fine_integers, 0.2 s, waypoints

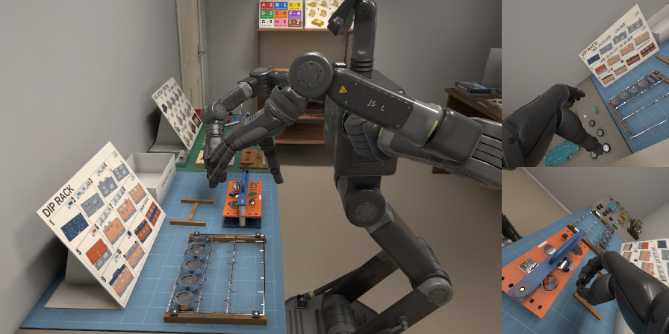R 419 -68 105, 0 0 -100, -14 99 0, 11, tips 16 33 124, 24 60 125, 7 58 125, -10 43 56, -22 42 51. L 305 473 370, 0 0 -100, -100 0 0, 96, tips 15 12 123, 21 -106 124, 4 -106 125, -13 -107 122, -28 -104 102. Base. Camera 274 1121 687, 3 -91 -42, -100 -4 0
41946,-6754,10459,2277,-31298,58,1074,1565,3332,12425,2410,6012,12490,684,5801,12537,-972,4290,5586,-2189,4205,5100,30480,47330,37034,-22222,22191,-53,9600,1503,1199,12309,2111,-10565,12424,398,-10618,12530,-1256,-10691,12154,-2815,-10436,10223,0,0,0

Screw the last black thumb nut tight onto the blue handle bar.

40192,-1021,11794,-48,-31377,73,0,1665,4929,11924,2256,5257,12223,622,5004,12199,-981,4313,5569,-2157,4207,5103,30489,47364,37016,-22220,22190,-55,9600,1502,1199,12309,2112,-10565,12424,398,-10618,12530,-1257,-10691,12154,-2816,-10436,10223,3,-6,-2
